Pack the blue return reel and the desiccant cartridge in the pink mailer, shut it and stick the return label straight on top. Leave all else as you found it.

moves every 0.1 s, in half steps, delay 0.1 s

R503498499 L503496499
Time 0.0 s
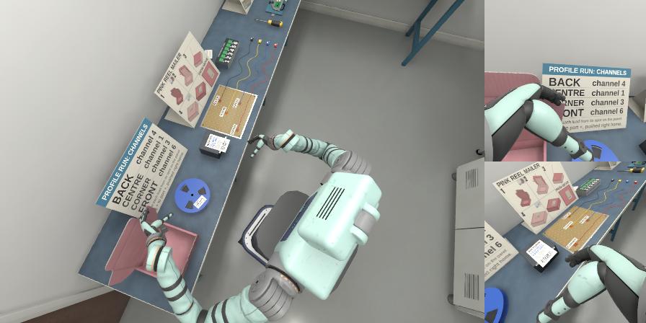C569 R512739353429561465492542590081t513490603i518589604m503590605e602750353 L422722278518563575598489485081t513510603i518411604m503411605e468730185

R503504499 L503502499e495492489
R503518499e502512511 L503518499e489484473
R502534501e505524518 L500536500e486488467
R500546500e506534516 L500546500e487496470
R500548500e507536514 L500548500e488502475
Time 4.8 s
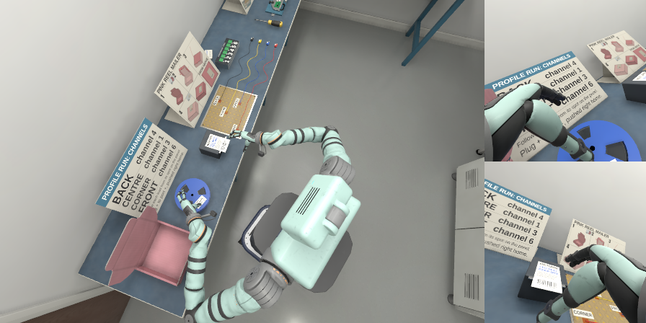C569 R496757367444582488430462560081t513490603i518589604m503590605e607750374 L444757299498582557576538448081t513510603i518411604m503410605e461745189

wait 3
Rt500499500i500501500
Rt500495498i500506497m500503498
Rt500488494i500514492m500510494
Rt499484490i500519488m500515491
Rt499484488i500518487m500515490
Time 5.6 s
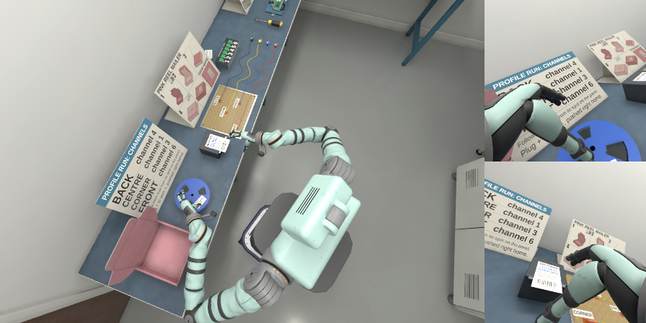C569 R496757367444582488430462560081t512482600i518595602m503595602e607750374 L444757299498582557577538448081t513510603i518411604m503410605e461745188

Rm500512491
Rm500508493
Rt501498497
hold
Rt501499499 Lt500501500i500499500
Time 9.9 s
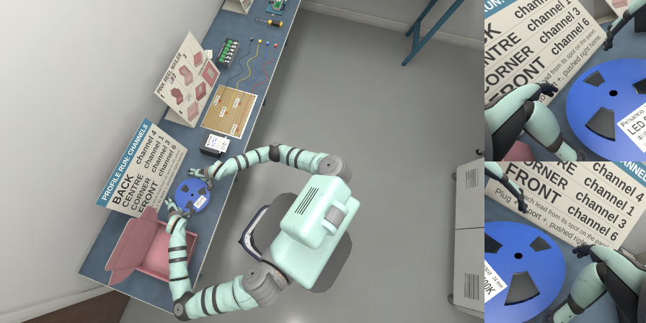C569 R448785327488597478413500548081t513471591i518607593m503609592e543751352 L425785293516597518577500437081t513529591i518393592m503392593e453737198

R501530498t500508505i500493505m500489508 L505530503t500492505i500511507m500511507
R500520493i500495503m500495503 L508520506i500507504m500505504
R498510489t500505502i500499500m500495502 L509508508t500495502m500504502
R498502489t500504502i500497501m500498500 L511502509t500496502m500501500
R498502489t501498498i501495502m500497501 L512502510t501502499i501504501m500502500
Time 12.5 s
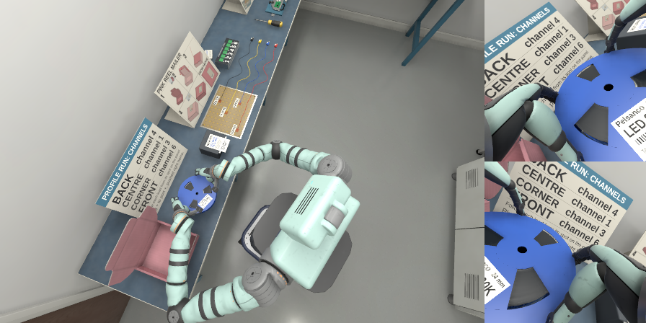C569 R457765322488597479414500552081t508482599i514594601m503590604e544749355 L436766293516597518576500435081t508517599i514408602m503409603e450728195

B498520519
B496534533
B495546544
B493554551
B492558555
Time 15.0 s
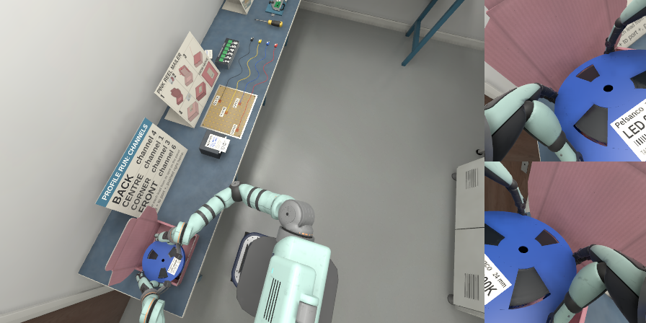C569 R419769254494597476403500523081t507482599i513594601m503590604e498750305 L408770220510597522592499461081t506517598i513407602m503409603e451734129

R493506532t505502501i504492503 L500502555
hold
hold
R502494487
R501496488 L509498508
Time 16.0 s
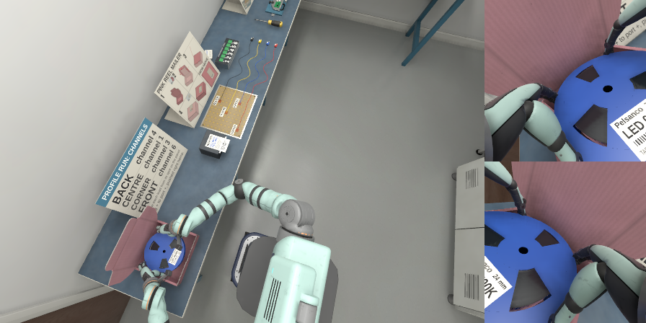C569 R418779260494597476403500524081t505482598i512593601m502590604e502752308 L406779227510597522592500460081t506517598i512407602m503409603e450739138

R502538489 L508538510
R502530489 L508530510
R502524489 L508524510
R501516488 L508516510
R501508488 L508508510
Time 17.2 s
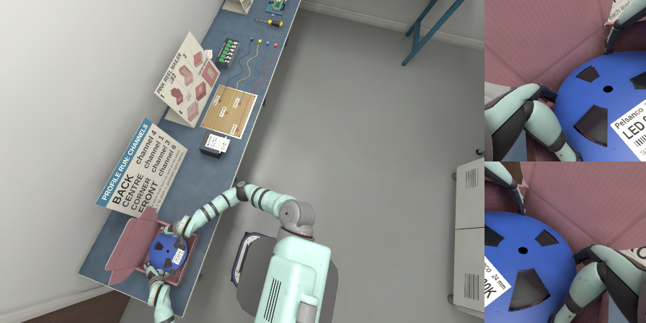C569 R418790260494597476403500524081t506482598i512594601m503592603e505756307 L406790227510597522592500460081t506519598i512407601m503407602e454746139

R501494498t504492494i504512492m501511493 Lt505508494i504487491m501490494
R503494499t504495495i503506496 L502494501t505505495i503494495
Rt503497496 Li502498498
Rt502500499i501500500m500501499
Rt500501501 Lt500499501
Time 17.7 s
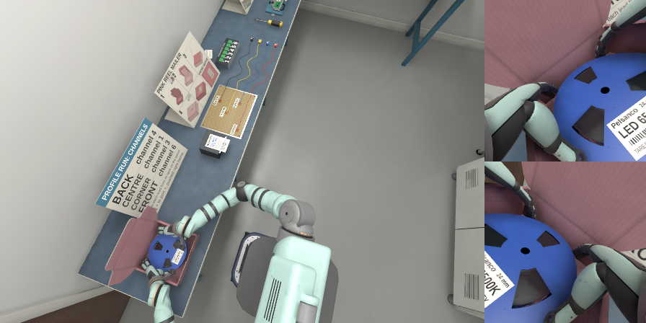C569 R418790260494597476403500523081t513470590i518608592m504607594e505756307 L407790227510597522591500459081t513530590i518393592m504393594e453745139

Li500500501
hold
hold
Lt499499501
R503496499
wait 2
R503460499 L501458496i500505503m500503502
R502424501e481474514 L501418491500498500500i500511507m500509506
R507412504499500502500e483468518 L506406487503498502500t500501499i500514509m500513508
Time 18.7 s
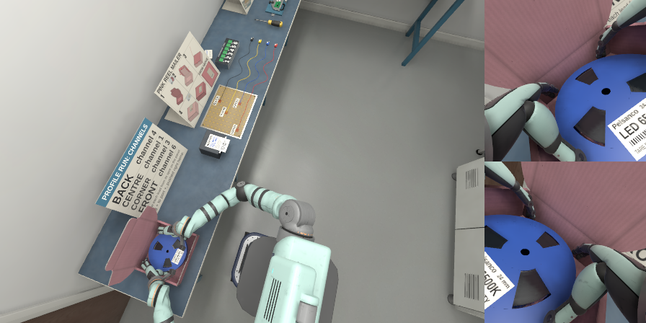C569 R418786259494597476403500523081t513471591i518607592m504607594e504755307 L406786226510597522591500459081t512528592i518393593m504393594e453744138

R514416512498500506500e495476523 L512412482507496507500i500512508m500512508
R534430532497502515500 L525428469516494515500i500511506m500512506
R555450555496506521500 L538446458523494520500i500511504m500511504
R566460567495506526500 L541456455526494522500i500506502m500505502
R569466570494506527500 L541462455528492523500m500503501
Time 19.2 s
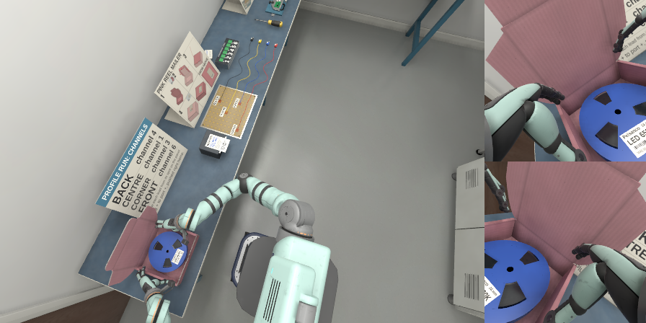C569 R424767266484595474404491525081t513471591i518607592m504607594e509752317 L410765220499594533592514464081t512529591i517411604m504410604e455738126

R571470571493506529500 L541464455528492523500i500503500
R569472570493506529500 L538466458526494522500t501497502i500506501m500503500
R569472570494504527500 L525478473516496513500t501498502i500502501m500502500
R564474566495504526500 Lt500493506m500503500
R539484543496504517500 Lt500490508
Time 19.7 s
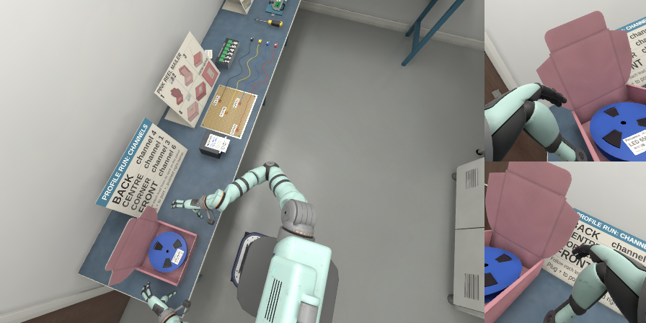C569 R442758285458586470411467531081t513471591i518607592m504608594e539754331 L419756209479583552589538476081t513528592i517418605m504415605e470742110

Lt500489507
Lt500491505
L501498498502500501500t500493504
Lt500493504
Lt500493503
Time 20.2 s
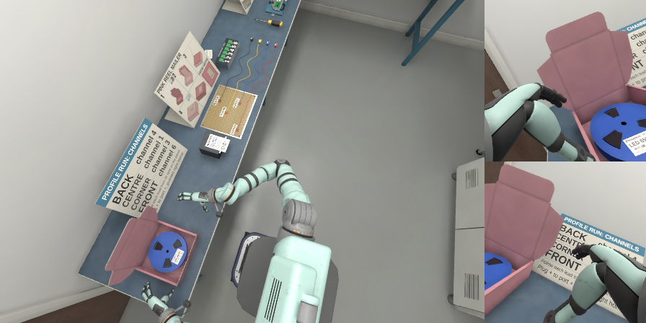C569 R446756290452582469414462533081t513471591i518607592m504608594e548753333 L419757210479582553589538476081t513515601i517416606m504416605e471742110

R504496501 L503496499t500494502
hold
Li499498499m499510500
L501498498t500501500i497497499m500532489
Lt500503499i496495498m501544469
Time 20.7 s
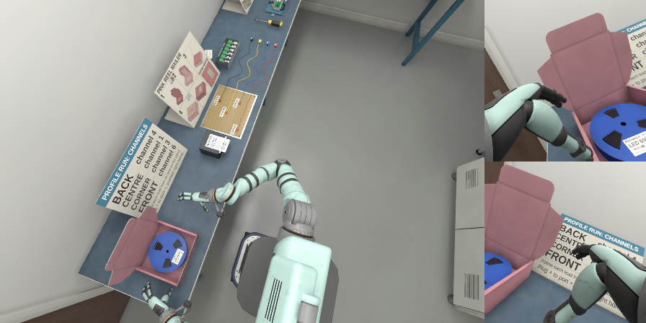C569 R446756291452582469414462533081t513471591i518607592m504608594e548753333 L419756210479582553589538476078t513507604i517416606m504418605e471743110

Lm502534462
Lm501517470
Li499499500m501505486
Lm500502494
Lm500501496
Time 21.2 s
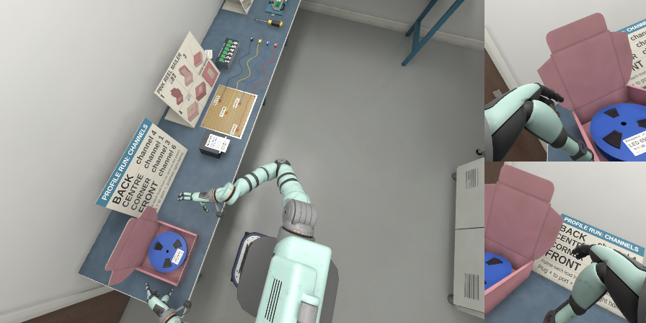C569 R446756291452582469414462533081t513471591i518607592m504608594e548753333 L419756209479582553589538476061t513510603i513411604m505463566e471743110

hold
B500498498
B501491492
B503482483
B504474474
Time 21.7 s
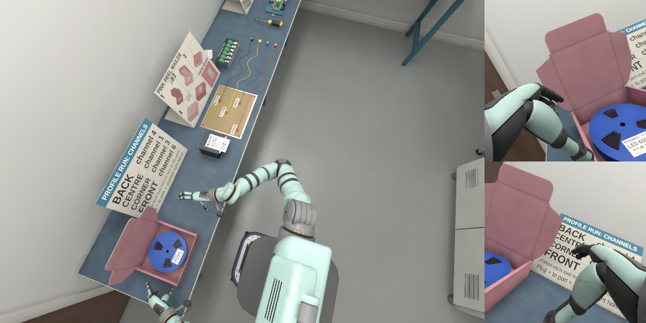C569 R447756292451582470414462534081t513471591i518607592m504608594e550753335 L420757211480582554589538475060t513510603i513411604m505464563e470743112

B504465466
B505457459
B506451452
B506445446
B506440442
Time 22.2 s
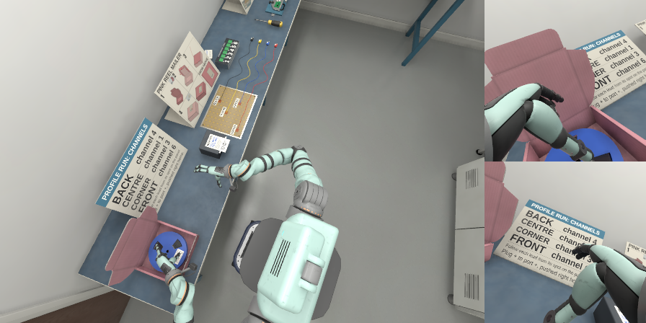C569 R464756326448582477420462546081t513471591i518607592m504608594e571753353 L425757249487582556585538463060t513510603i513411604m505464563e461743144

B507436438
B507434435
B506432434
B506431434
B507432434
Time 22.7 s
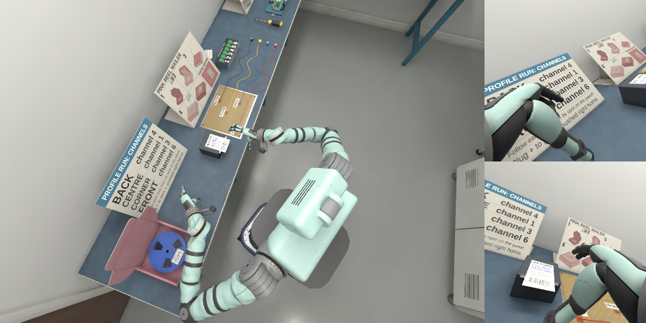C569 R502757376444582490433462564081t513471591i518607592m504608594e613753377 L447757311501582557573538444060t513510603i513411604m505464563e457743199

B507435436
B506438439
B506442444
B506447449
B505454455
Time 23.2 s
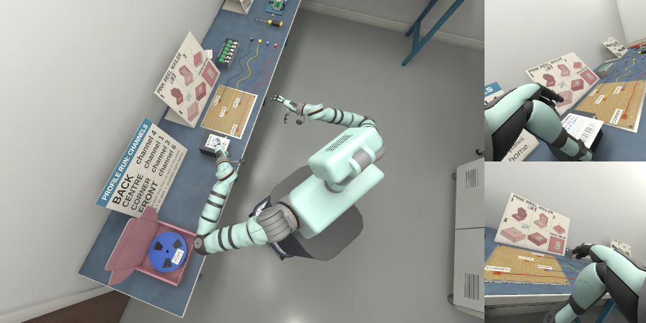C569 R552756415443582503450462578081t513471591i518607592m504608594e660753390 L483757366514582555558538428060t513510603i513411604m505464563e466743255

B504461461
B504469469
B503477478
B502486487
B502494494
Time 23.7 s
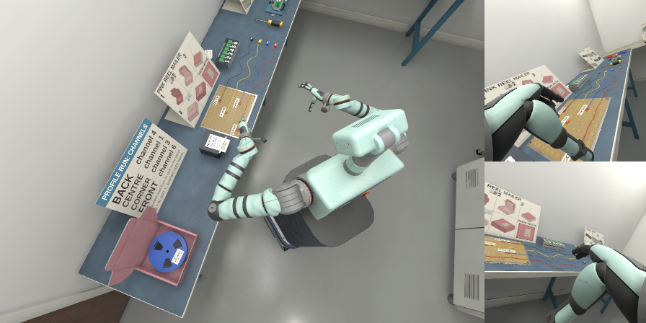C569 R585756432444582511461462584081t513471591i518607592m504608594e687753392 L509756392521582553548538421060t513510603i513411604m505464563e477742284

B505499493
B512499485
B522498473
B531497462
B538496452
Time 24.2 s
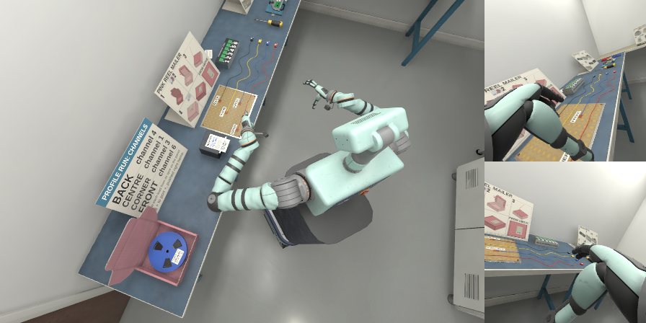C569 R590755437445582515466461586081t513471591i518607592m504608594e691753393 L513756401524582552543539419060t513510603i513411604m505464563e475743297

B545494443
B551493435
B555492430
B558492426
B560491424
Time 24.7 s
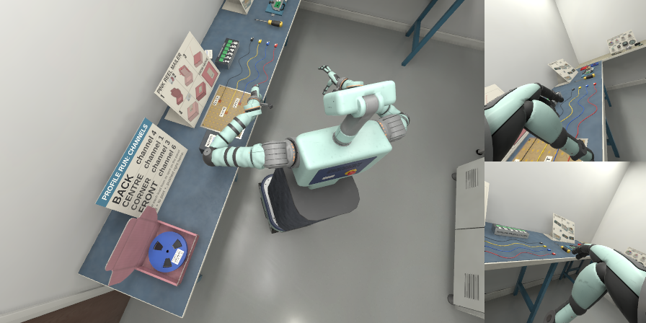C569 R612756462449582527486462591081t513471591i518607592m504608594e700753396 L528757445535582545524538411060t513510603i513411604m505464563e468743351

B561491423
B560491424
B558492427
B554492432
B548493438
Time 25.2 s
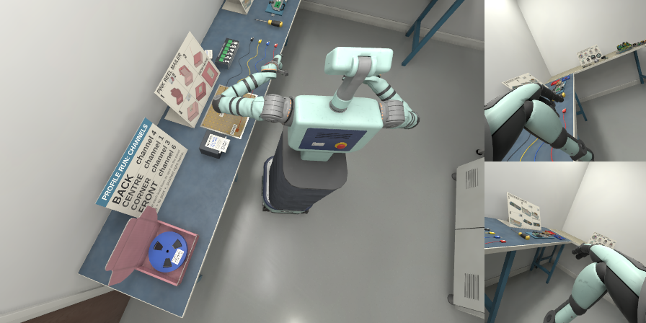C569 R647756486459582540513462592081t513471591i518607592m504608594e713753396 L562757493547582533497538408060t513510603i513411604m505464563e478743420

B542494445
B536496455
B528497465
B519498475
B510499487
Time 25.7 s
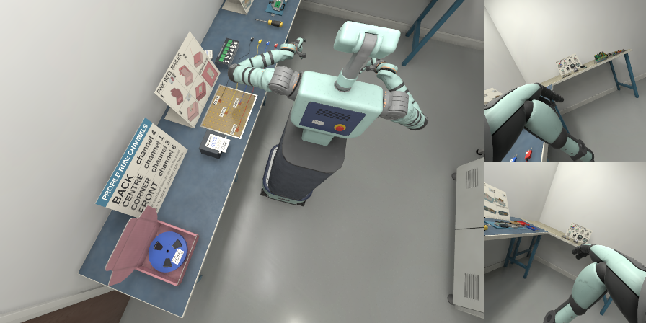C569 R674757495467582547530462587081t513471591i518607592m504608594e721753394 L592757519552582523479538410060t513510603i513411604m505464563e495743463

hold
hold
hold
hold
hold
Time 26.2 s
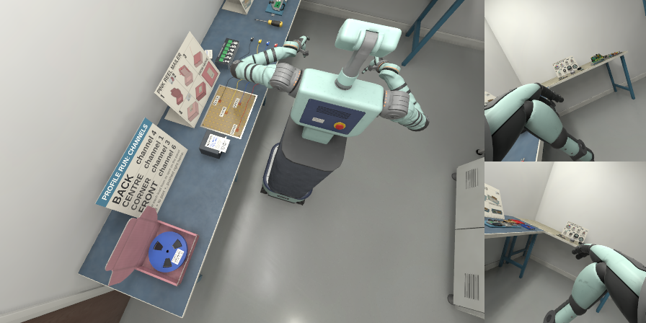C569 R677756494469582548532461587081t513471591i518607592m504608594e722753394 L596756520553582522477539411060t513510603i513411604m505464563e497743467

hold
hold
hold
L460498500498486496500t500495501i500502501
L423502504496470495500i500504501
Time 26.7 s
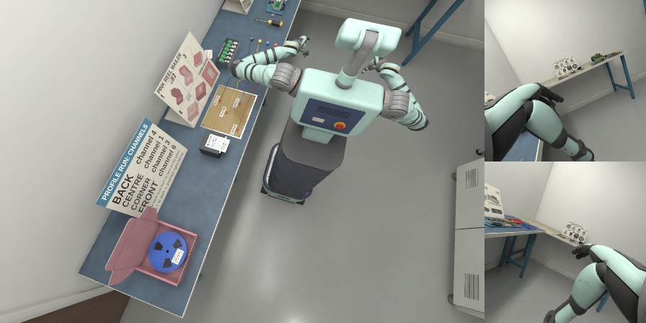C569 R677756495469582548532462587081t513471591i518607592m504608594e722753394 L596757521553582522477538410060t513510603i513411604m505464563e497743468

L410504505494466494500i500504501
L410504505496464492500i500503501
L410504505496464492500e467494445
L410504505496464495500e469490449
L410502505496464495500e474492449
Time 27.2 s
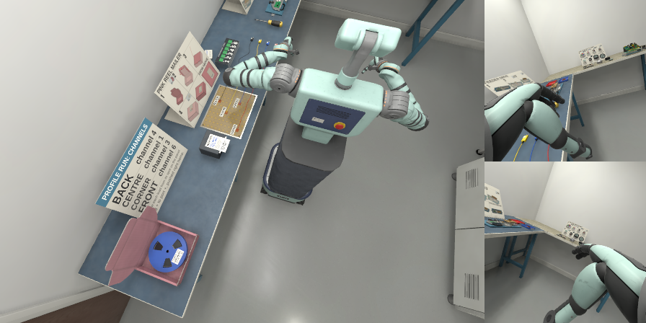C569 R677756495469582548532462587081t513471591i518607592m504608594e722753394 L573758523550580534508535406053t513505604i513415605m505464563e487741453

L412502506496464492500e477494451
L412504506496464492500
L410504505496464495500
L410502505496464495500
L410504505494464494500e491498463
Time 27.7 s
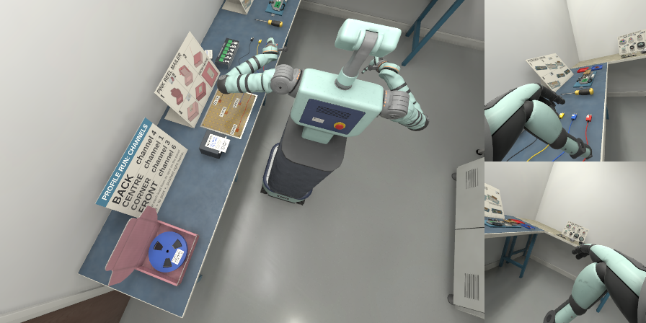C569 R677756495469582548532462587081t513471591i518607592m504608594e722753394 L548759525542579545540529413053t513505604i513416605m505464563e481739439

L410504505494464494500e492496468
L412504506494464494500e496502473
L411504508494464494500e498506477
L411502508496464495500e500506481
L410502505497462493500e501506484
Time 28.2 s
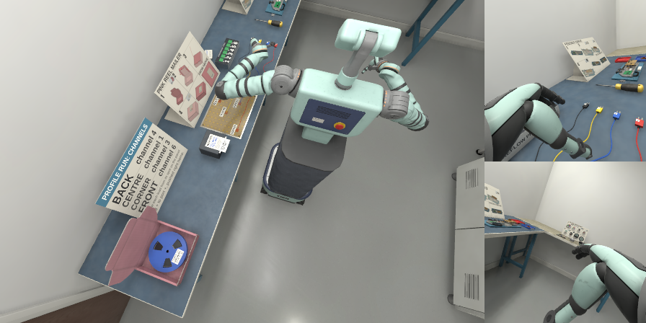C569 R677756495469582548532462587081t513471591i518607592m504608594e722753394 L523761528531579553568521429053t513505604i513416605m505464563e479739431

L410502505496462492500e502506489
L412504506494464494500e502506497
L412504506494464494500e502504501
L412502506494464494500e503506507
L412500506494464494500e503504509
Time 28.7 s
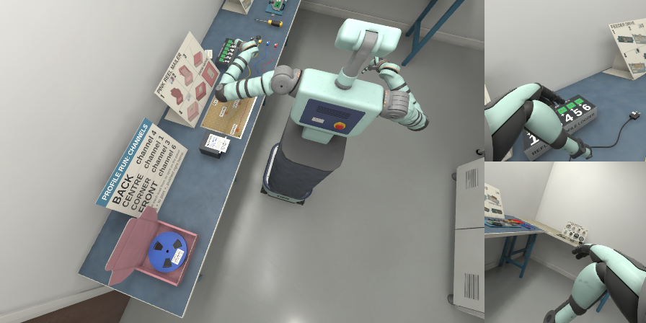C569 R677756495469582548532462587081t513471591i518607592m504608594e722753394 L499762530517580557588513455053t513505604i513416605m505464563e479739428

L412502506494464494500e505504515
L412504506496464495500e504502519
L411510508496466495500e505502522
L411514508496468495500e505502522
L419520506498474496500e504502519
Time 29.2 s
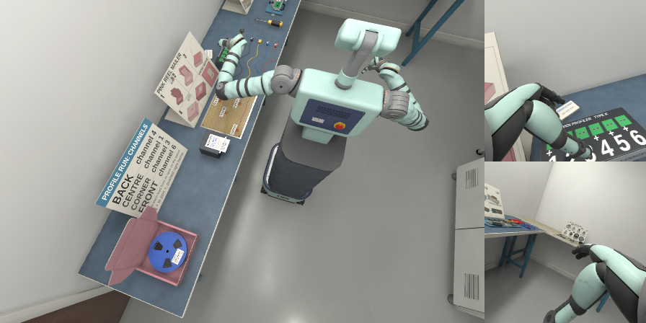C569 R677756495469582548532462587081t513471591i518607592m504608594e722753394 L474764533503582557599506485053t513505604i513416605m505464563e479740432

L430528504498482496500e503504517
L436532503498486499500e505502515
L437534504498486499500
L439534505498488499500
L443534503498490499500
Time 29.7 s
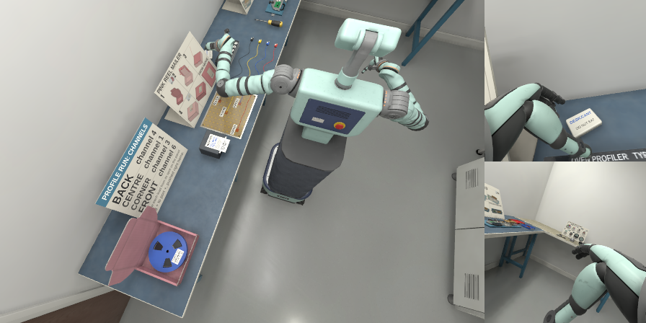C569 R677756495469582548532462587081t513471591i518607592m504608594e722753394 L454772535496584555600502503053t513505604i513416606m505464563e481740436

L466518501500492500500
L488504499
L499498497
hold
hold
